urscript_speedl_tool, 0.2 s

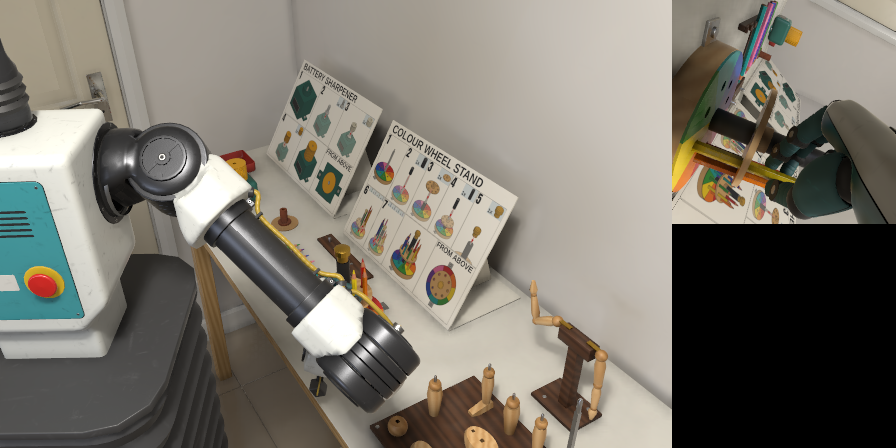R -10 840 1024, 64 24 73, -73 -8 67, 6, tips 15 35 125, 24 55 126, 7 57 126, -10 41 63, -21 39 57. Base. Camera 1746, -3 55 83, 100 5 0

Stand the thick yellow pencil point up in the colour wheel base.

speedl(in_tool([0.031, 0.000, 0.005, 0.00, 0.00, 0.00]), a=5)
rq_move(255)
set_thumb([0.000, 0.000, 0.000])
set_index([0.000, 0.000, 0.000])
set_middle([0.000, 0.000, 0.000])
set_ring([0.000, 0.000, 0.000])
set_little([0.000, 0.000, 0.000])
set_base([0.000, 0.000, 0.00])
